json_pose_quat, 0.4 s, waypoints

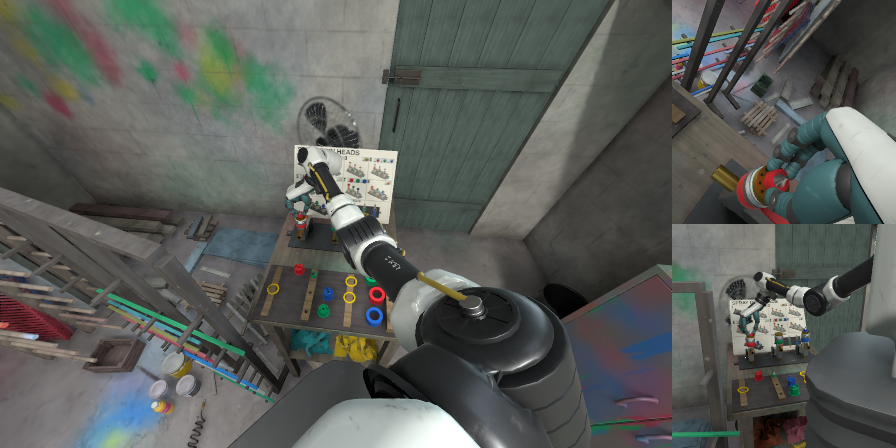R 611 -347 972, 0 0 -100, 65 76 0, 13, tips 15 32 124, 25 59 126, 5 61 125, -10 41 57, -21 41 52. Base. Head -40 45. Camera 56 -56 1538, 54 -45 -71, -64 -77 0
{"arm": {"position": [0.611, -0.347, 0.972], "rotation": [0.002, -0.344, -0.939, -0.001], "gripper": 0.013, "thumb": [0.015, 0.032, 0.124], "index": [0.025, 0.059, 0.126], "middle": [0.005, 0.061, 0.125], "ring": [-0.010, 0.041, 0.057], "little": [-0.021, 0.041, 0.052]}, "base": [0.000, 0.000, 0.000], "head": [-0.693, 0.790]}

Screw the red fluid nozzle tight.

{"arm": {"position": [0.611, -0.347, 0.973], "rotation": [-0.001, -0.556, -0.831, -0.001], "gripper": 0.000, "thumb": [0.019, 0.067, 0.108], "index": [0.021, 0.041, 0.118], "middle": [0.005, 0.044, 0.117], "ring": [-0.010, 0.042, 0.056], "little": [-0.021, 0.041, 0.051]}}
